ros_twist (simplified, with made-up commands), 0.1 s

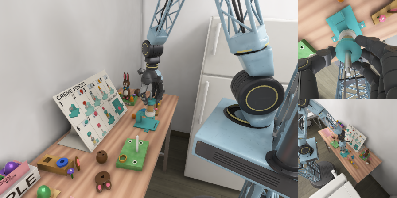R 523 -40 175, 0 0 -100, -22 -98 0, 50, tips 0 -36 176, 30 24 177, 0 38 178, -30 20 175. Base. Camera 54 672 603, 50 -74 -45, -82 -57 3

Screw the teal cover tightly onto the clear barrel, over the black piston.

twist: {linear: {x: 0.000, y: 0.000, z: 0.000}, angular: {x: 0.00, y: 0.00, z: -0.59}}
gripper: {position: 0.036}
thumb: {thumb_x: 0.000, thumb_y: 0.000, thumb_z: 0.000}
index: {index_x: 0.000, index_y: 0.000, index_z: 0.000}
middle: {middle_x: 0.000, middle_y: 0.000, middle_z: 0.000}
ring: {ring_x: 0.000, ring_y: 0.000, ring_z: 0.000}
cmd_vel: {linear: {x: 0.000, y: 0.000}, angular: {z: 0.00}}
